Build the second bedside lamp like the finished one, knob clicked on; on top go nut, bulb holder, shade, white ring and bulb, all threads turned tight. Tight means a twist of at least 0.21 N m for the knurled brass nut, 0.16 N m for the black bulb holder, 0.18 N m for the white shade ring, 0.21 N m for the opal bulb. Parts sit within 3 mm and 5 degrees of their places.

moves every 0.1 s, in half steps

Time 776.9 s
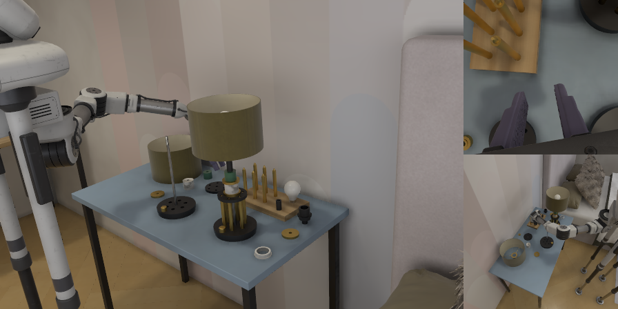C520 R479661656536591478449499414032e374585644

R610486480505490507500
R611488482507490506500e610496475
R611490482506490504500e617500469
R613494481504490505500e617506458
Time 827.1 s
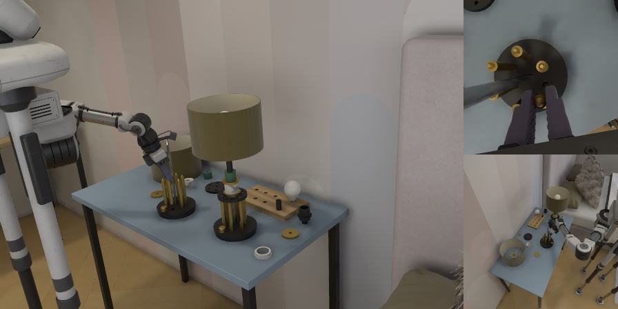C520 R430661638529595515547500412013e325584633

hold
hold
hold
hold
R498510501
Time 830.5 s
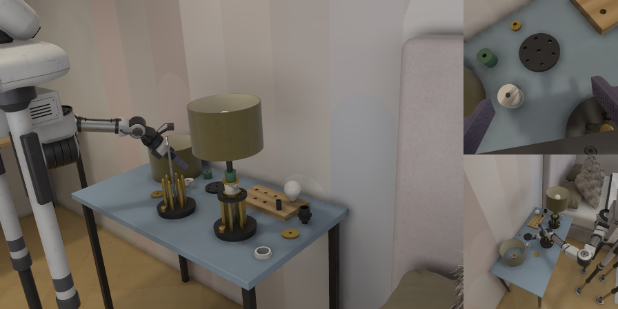C520 R439660674559576527541500409110e319596631

R513508506
R503502501500500500500
hold
hold
Re501490502
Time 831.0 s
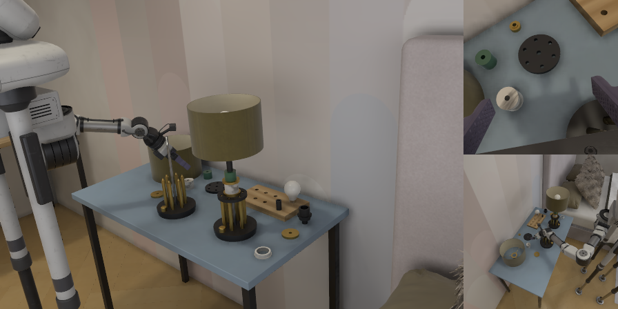C520 R440660675559576527541500409110e321597632

Re503472503
Re513446506
Re520430507
Re524432506
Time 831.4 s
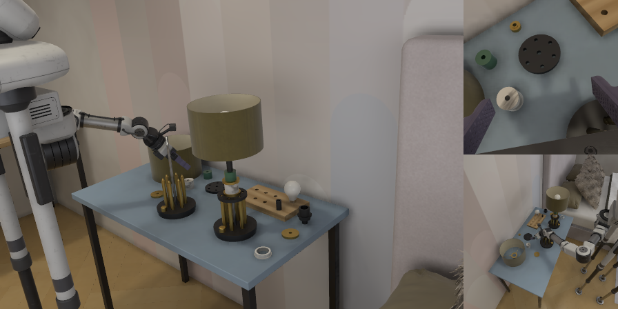C520 R440661675559576527541500409110e323588633

Re523432504
R498500501
R498500501e506480500
hold
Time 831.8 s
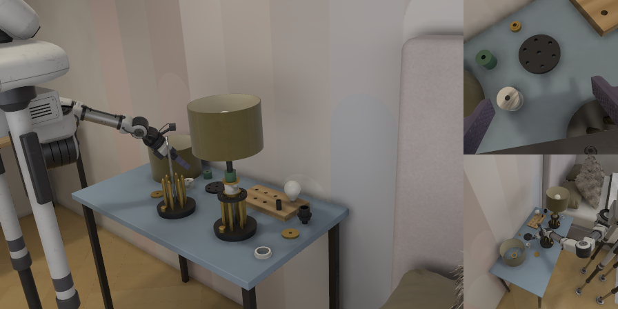C520 R440660675559576527541500409110e326579633

hold
hold
R521514509504502494500
R543534518507502489500
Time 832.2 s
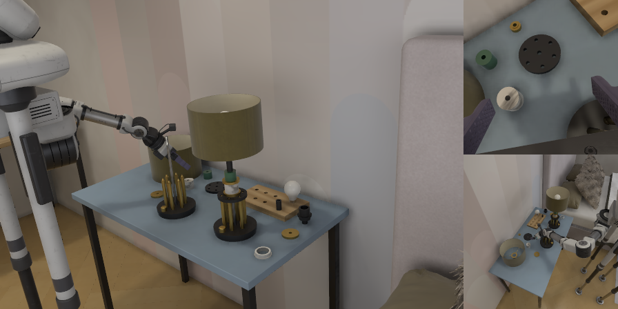C520 R441661675560575528541501409110e327580634

R563556525506502487500
R571568529503504490500
R576572531502504493500
R577572533502504495500
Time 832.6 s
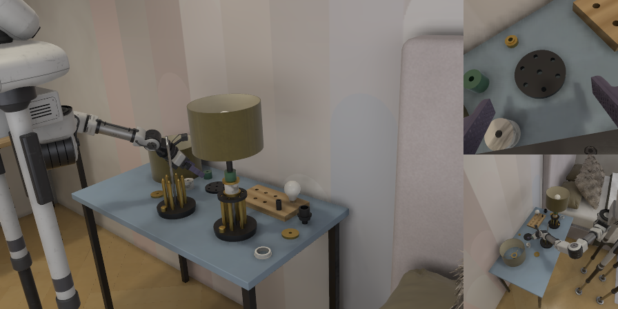C520 R455673681566570528539500408110e337596640

R575572536504504494500
R572568537e588538518
R554556531498502501500e594494518
R536540523495502504500e587468514
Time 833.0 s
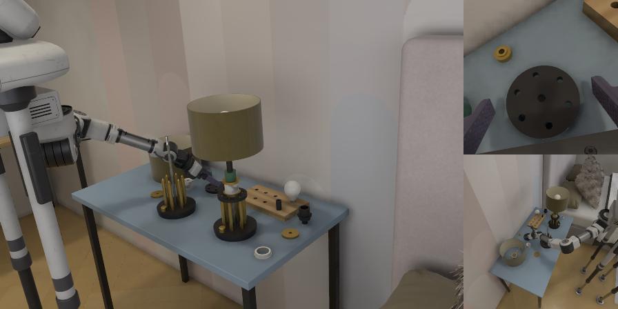C520 R469687687568569526536500407110e355602644

R516518515498500505500e554472507
hold
hold
hold
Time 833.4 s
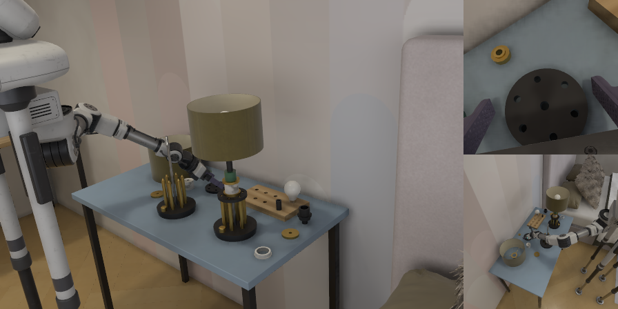C520 R471690689566570525536500407110e362599645

hold
R502514499
R502524499
R501528497
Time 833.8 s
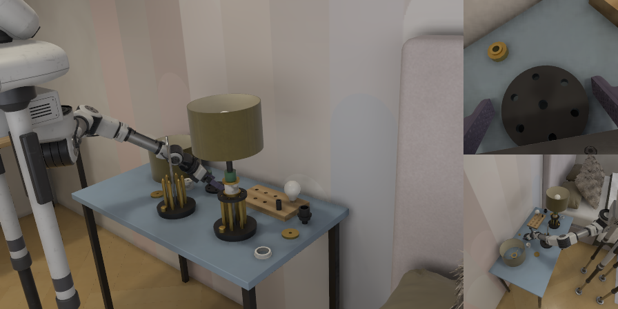C520 R471693689566570526536500407110e363601645

R500522500
hold
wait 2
R500500500500500500460
R500500500500500500460
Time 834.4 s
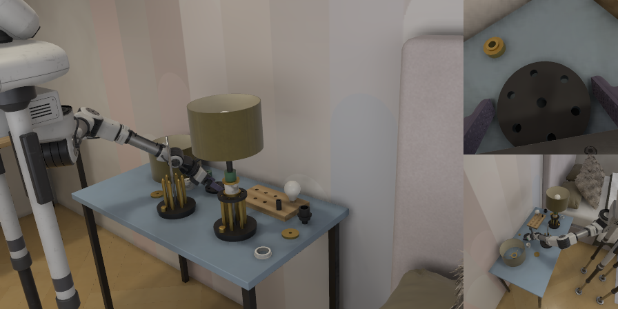C520 R471695689566570526536500407110e363603645

R500502500500500500460
hold
R500500500500500500490
R500500500500500500490
R500500500500500500490
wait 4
R493484498500498500500
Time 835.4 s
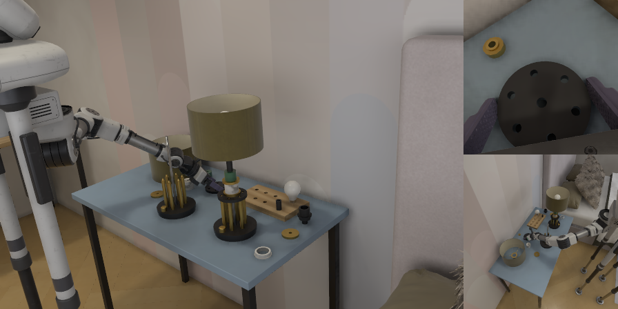C520 R471695689566570526536500407099e363603645

R482468498500496500500
R460450496502488499500
R437440492500480500500
R419434488500474500500
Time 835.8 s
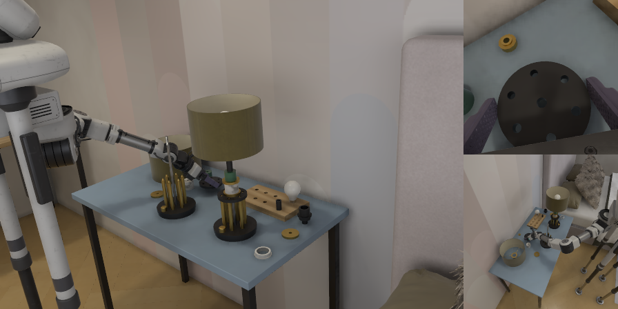C520 R463687688564571531544500410099e350603643

R411432485500472500500
R406438478500470500500
R405440474499470498500
R403444470499470498500
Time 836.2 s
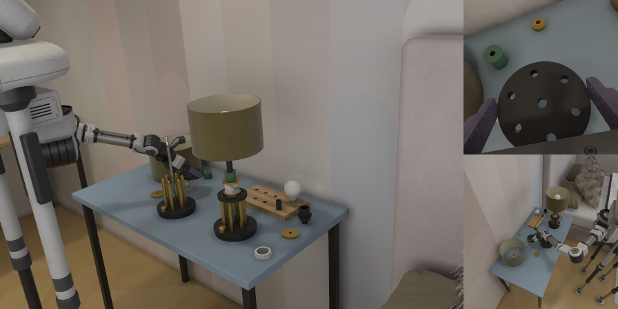C520 R445674684556570544561500421099e329603636

R403448468500470500500e411496450
R403452468500470500500e418496448
R405456470498472501500e425488447
R422464476498480501500e440484454
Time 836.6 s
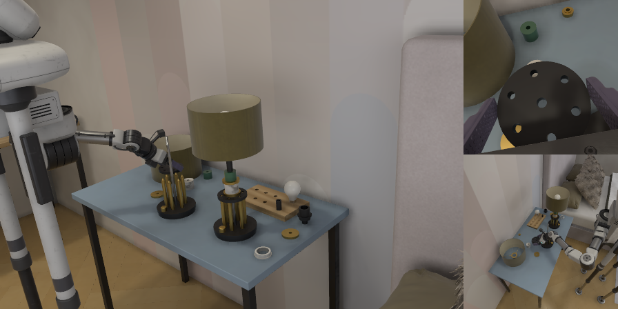C520 R425663678546570555576500435099e312602625

R444476481498490501500
R472488489
R490496495
R499500498
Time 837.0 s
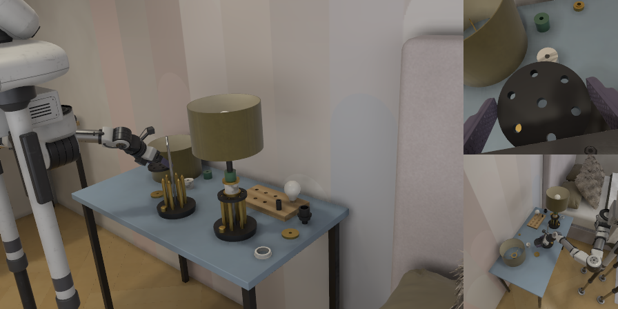C520 R417660676544571556579500439099e306600620

hold
hold
B495500500
B483501501
B467501501
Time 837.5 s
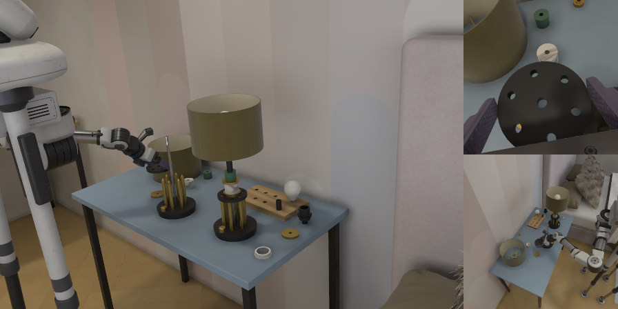C520 R415661673543571556579500439099e304600619

B457501501
B457501501
B468501501
B485500501
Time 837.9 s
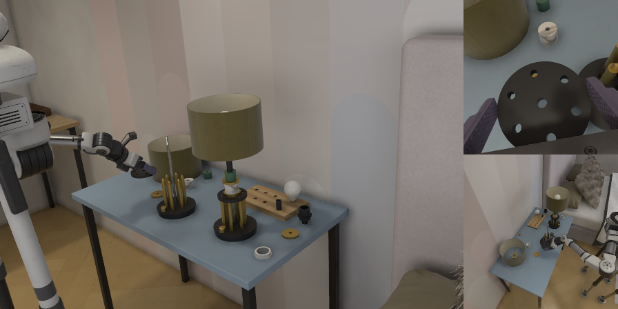C520 R402660662544570556579500439099e292600607

hold
hold
hold
hold
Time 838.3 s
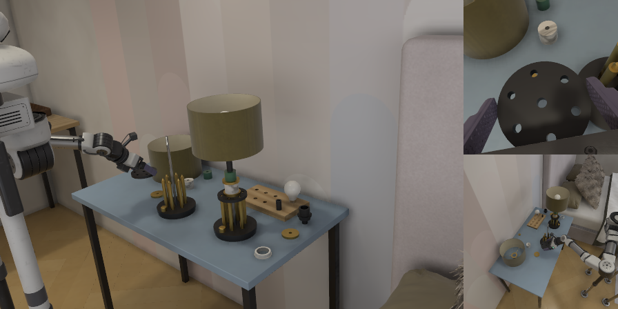C520 R403660663543571556579500439099e292600607

hold
hold
R508478488500496500500
R516452475500492500500
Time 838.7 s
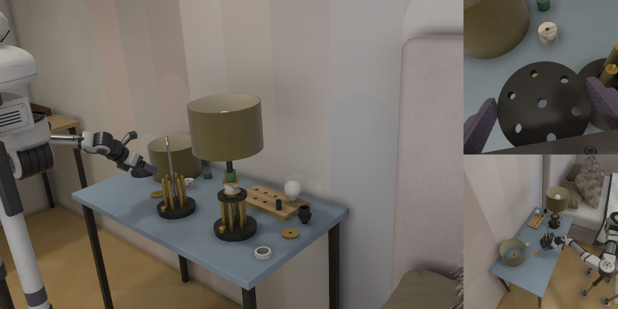C520 R404657662542571557580499441099e292599607

R525428459500488500500
R530418450501486502500
R535410446501484502500
R536410448500482500500
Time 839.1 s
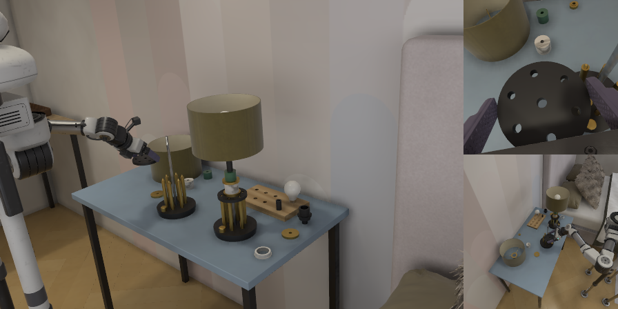C520 R410641652536571561586500449099e298592612

R536410448500482500500
R535412446500484500500
R538416443500484500500
R538424443500484500500
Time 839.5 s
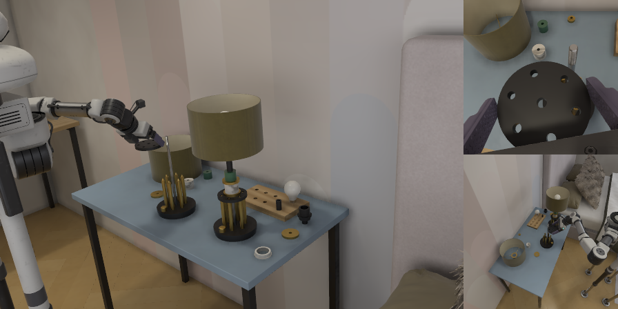C520 R417623640528571564592500460099e310581619

R535440451502488499500
R524458463502492499500
R512478481
R504492494
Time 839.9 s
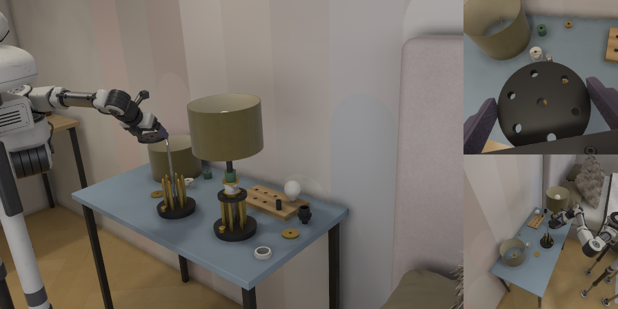C520 R422616634525571566593500464099e321575623

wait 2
R500500500
hold
R503500503
R513502518
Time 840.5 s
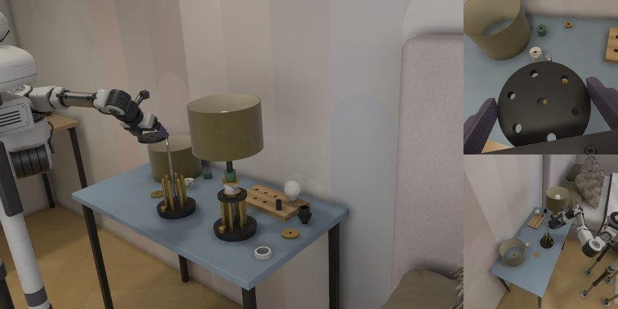C520 R422616634525571566593500464099e321575623

R527502537
R536502550
R538504554
R533506547
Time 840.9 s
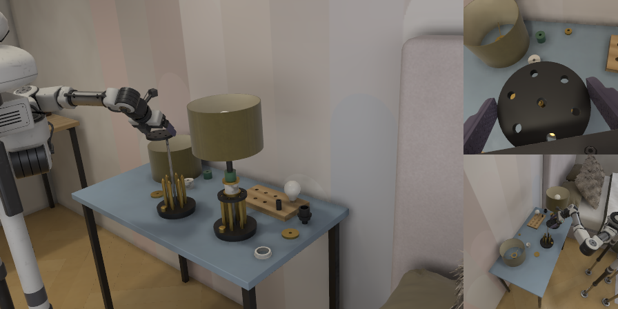C520 R428617643525571566593500464099e326576625

R527508537
R514514520
R505518507
R500514500
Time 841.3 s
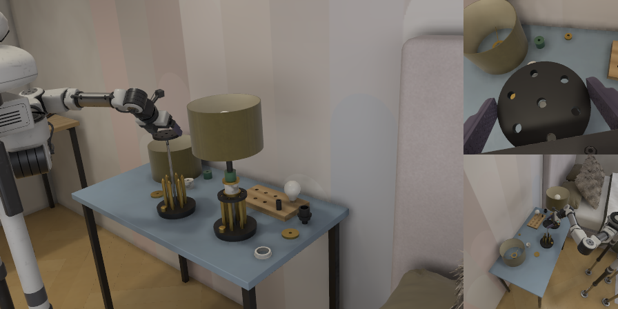C520 R432620648525571566593500464099e328578627

hold
hold
hold
R500524500
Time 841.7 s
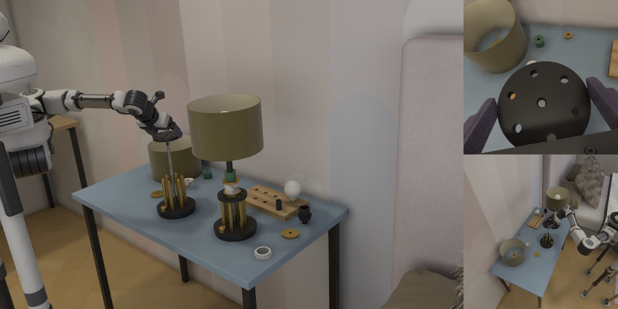C520 R432621648525571566593500464099e328579627

R500552500e500520504
R499576498499502498500e501532504
R499584498
R499590498
